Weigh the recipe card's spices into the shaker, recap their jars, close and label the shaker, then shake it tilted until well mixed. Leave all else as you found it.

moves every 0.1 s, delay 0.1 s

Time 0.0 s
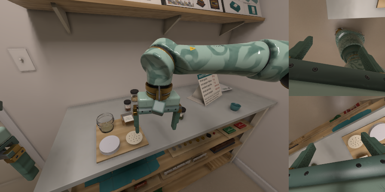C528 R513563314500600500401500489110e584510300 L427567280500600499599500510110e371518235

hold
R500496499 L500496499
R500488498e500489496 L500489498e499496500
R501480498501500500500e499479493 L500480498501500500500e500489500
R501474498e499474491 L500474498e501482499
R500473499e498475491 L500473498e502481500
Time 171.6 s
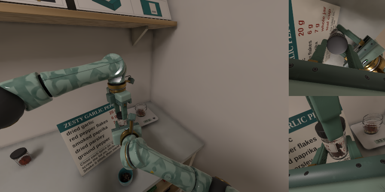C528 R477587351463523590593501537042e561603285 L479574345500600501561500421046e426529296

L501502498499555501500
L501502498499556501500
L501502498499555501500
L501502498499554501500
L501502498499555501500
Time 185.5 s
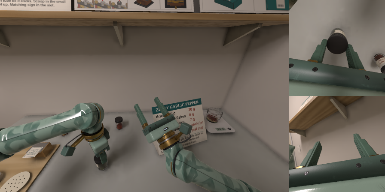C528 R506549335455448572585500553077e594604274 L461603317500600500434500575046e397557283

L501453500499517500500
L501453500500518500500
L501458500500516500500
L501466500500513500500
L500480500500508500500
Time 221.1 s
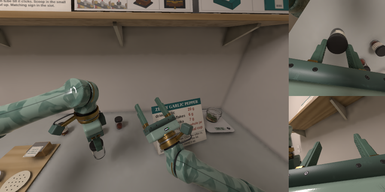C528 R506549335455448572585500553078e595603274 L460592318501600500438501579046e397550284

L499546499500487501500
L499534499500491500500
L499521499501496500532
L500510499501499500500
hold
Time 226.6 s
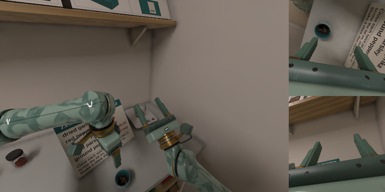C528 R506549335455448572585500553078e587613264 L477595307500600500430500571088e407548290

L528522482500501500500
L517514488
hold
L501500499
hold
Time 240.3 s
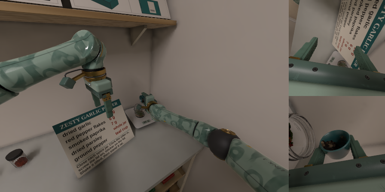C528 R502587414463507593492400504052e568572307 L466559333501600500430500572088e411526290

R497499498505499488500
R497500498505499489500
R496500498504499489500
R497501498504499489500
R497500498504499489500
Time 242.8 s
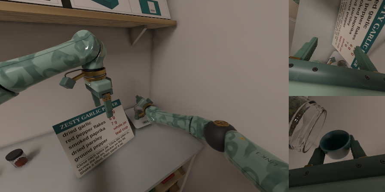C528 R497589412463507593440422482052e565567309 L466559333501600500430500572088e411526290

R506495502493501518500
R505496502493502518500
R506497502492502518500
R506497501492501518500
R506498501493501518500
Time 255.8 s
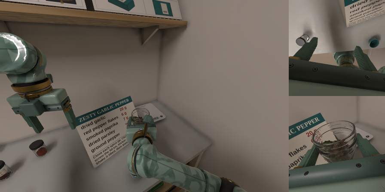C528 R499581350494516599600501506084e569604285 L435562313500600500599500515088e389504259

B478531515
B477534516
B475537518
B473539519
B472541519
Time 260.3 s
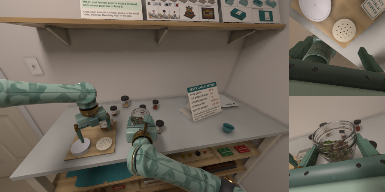C528 R499580350494516599600500506084e567604285 L450601341500600499576501565110e407524288

L506515510e508512507
L503504504502498500500e503502502
Le499499499
L500499499
hold
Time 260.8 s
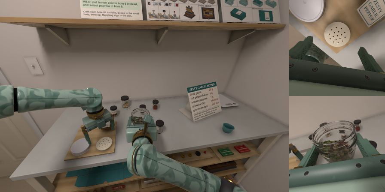C528 R499580350494515599600500506084e567604285 L452605344500600500573500569110e410527290

hold
L499499499
hold
hold
hold
L500509499
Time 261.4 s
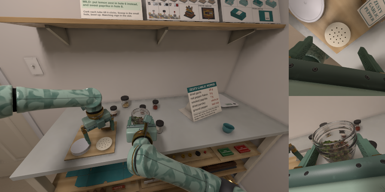C528 R499580350494515599600500506084e567604285 L452605344500600500573500569110e409527289

L500520498
L500528498
L500529498
L500524498
L500517499
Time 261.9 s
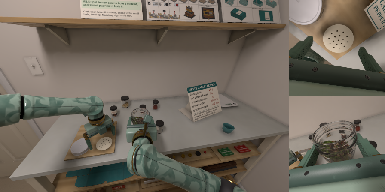C528 R499580350494516599600500506084e567604285 L452617343500600500573500569110e410534291

L500508499
hold
hold
L500499499500500500460
L500499500500500500460
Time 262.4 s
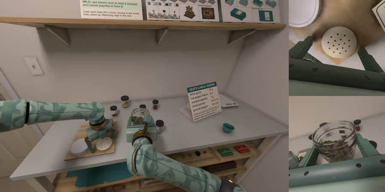C528 R499580350494515599600500506084e567604285 L452620343500600500573500569108e410535291

L500500500500500500460
L500501499500500500460
L500500499500500500460
L500501500500500500470
hold
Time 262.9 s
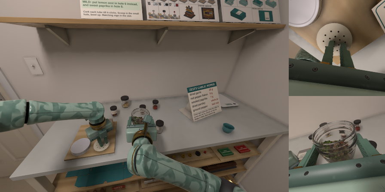C528 R499580350494515599600500506084e567604285 L452620343500600500573500569000e410535292

hold
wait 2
L500498499
L500497499500500500540
L500497500500500500540
L501498500500500500540
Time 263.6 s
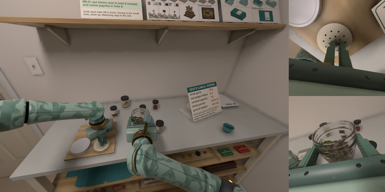C528 R499580350494516599600500506084e567604285 L452619343500600500573500569026e410535291

L501499499500500500540
L500499499500500500540
L499499500500500500522
hold
hold
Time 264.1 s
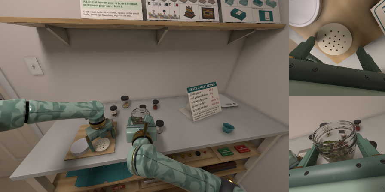C528 R499580350494515599600500506084e567604285 L452619343500600500573500569101e410535291

hold
L498500499
L496500498
L495500498
L495499499
hold
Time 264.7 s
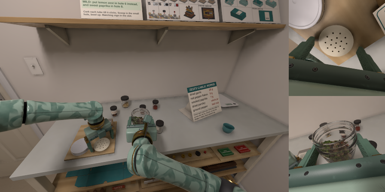C528 R499580350494515599600500506084e567604285 L450619343500600500573500569101e409535291

hold
L500502499
L500504499
L500505499
L500504500
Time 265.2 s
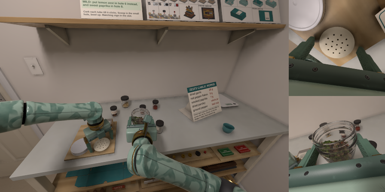C528 R499580350494515599600500506084e567604285 L450621343500600500573500569101e409536291

hold
hold
L500499499501500500460
L500499499500500500460
L500499499500500500460
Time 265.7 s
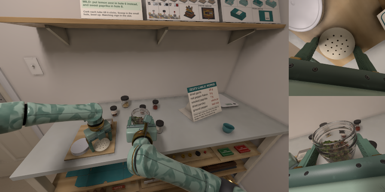C528 R499580350494515599600500506084e567604285 L449621343500600500573500569079e409536291

L500499500500500500490
L500499500500500500490
L500499499500500500490
hold
hold
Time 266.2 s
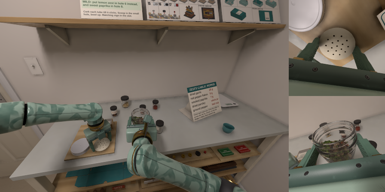C528 R499580350494515599600500506084e567604285 L449621343500600500573500569079e409536291

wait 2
L500486500
L500470500
L501457499500501500500
L502450499500502500500
L506446500500502500500
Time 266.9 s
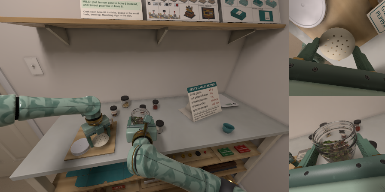C528 R499580350494515599600500506084e567604285 L450608343500600500573500568079e407527288

L510447500499502500500
L517448501499502500500e515470497
L524451501500502500500e521472500
L533457501500502500500
L539463502500503500500
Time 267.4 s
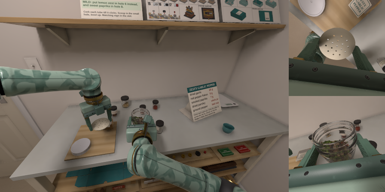C528 R499581350494515599600500506084e567604285 L456584343500600500576500566079e412516287

L544469502e533494510
L548474502500502500500
L550480502500502500500e540502511
L552483502500502500500e541509511
L552489502500502500500e543514510
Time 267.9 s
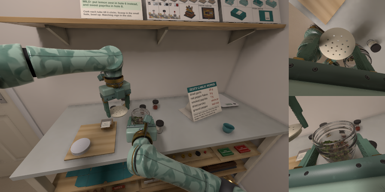C528 R499580350494515599600500506084e567604285 L480568344500600500578500562079e431512291

L549496502501502500500e542516508
L536506501e531515506
L520514500501501500500
L508512500500501499500
hold
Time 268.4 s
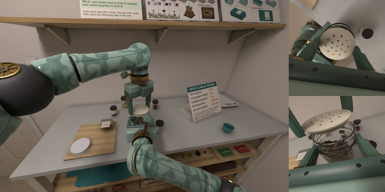C528 R499580349494516599600501506084e567604285 L501568345499600500580501560079e449519295

hold
hold
L500501500
L500502501
L500503500
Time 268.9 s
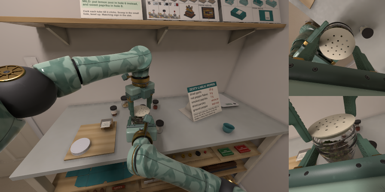C528 R499580349494515599600500506084e567604285 L501569345500600500581500559079e449519295

L500503500
L500503499
L500502499500500500515
L500501499
hold
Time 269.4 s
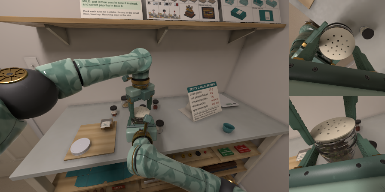C528 R499580349494516599600500506084e567604285 L501571345500600500581500559094e449520295

hold
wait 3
L500496499
L500493499
L500491499
L500492499500500500460
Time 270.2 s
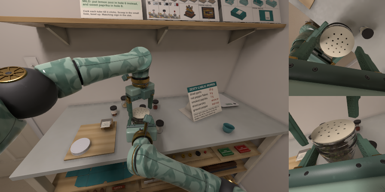C528 R499580349494515599600500506084e567604285 L501569345500600500581500559094e449520295

L500494500500500500460
L500496500500500500460
L500498499500500500460
L500499499500500500465
L500501499e498505502
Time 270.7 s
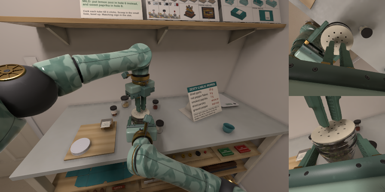C528 R499580349494515599600500506084e567604285 L501567345500600500581500559000e450519295

Le498506503
hold
hold
L500500500
hold
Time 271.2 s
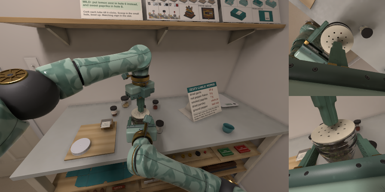C528 R499581350494516599600500506084e567604285 L501568345500600500581500559000e449521295

hold
hold
L500501499
L500504499
L500506499
L501505500
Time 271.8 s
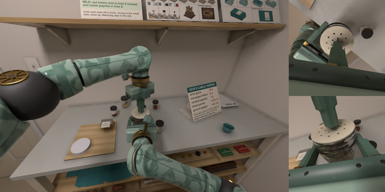C528 R499580350494516599600500506084e567604285 L501570345500600500581500559000e449522296

L500505500
L500505499
L500505499
L500506499
L500508499
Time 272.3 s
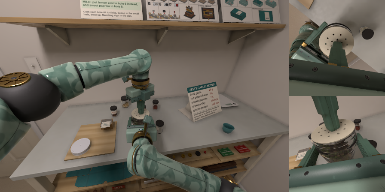C528 R499581350494516598600500506084e567604285 L502571346500600500581500559000e449523296

L500509499
L500510499
hold
R500499499500500500500 L500499499500500500500
hold
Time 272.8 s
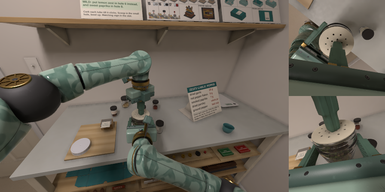C528 R499582350494517598600501506084e567604284 L502572346500600500581500559000e449523296

hold
hold
hold
hold
L499487498500500501540
L497475498500500501540
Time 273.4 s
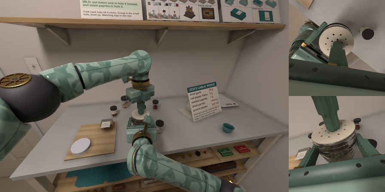C528 R499582350494517598600501506084e567604284 L502572346500600500581500559000e449522296

L485474498500501500540
L470482497500502500540
L456493496500502500540
L448502495500502500540
L445509494500502500500
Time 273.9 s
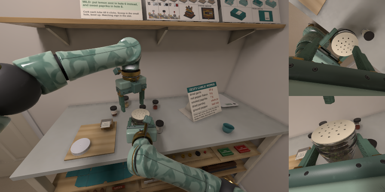C528 R499582350494517598600501506084e567604284 L488563345500600500582500557096e433518294

L444512494500502500500
L445513494499502500500
L445514494499503501500
L446514494
L446515494500502500500
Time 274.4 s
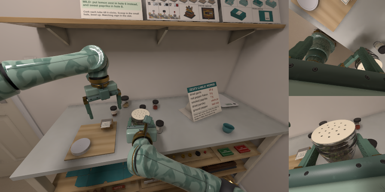C528 R499582350494517598600501506084e567604284 L461569343500600500584500554109e412522289

L447518494500502500500
L449522494499502501500
L454529495499502501500
L459536495500503501500
L468544496500503501500
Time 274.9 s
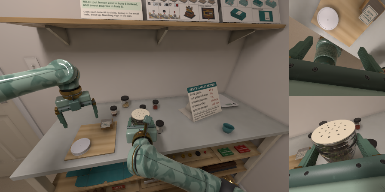C528 R499582350494517598600501506084e567604284 L432582340500600500586500550109e391533279

L476548497
L486546498500502500500
L493539498
L497524498
hold
